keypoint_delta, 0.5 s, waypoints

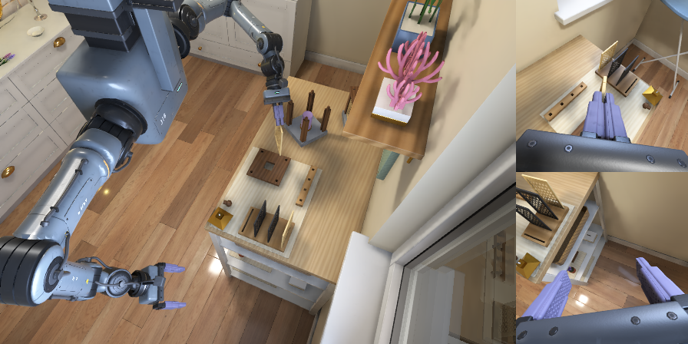R -254 982 215, 62 77 10, 15 1 -99, 94. L 69 893 793, 13 64 -75, -99 0 -17, 4. Base. Camera 2045, -1 84 54, 100 2 0

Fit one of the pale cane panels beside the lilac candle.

R500500500 L559501663558499511545499521 B500500500
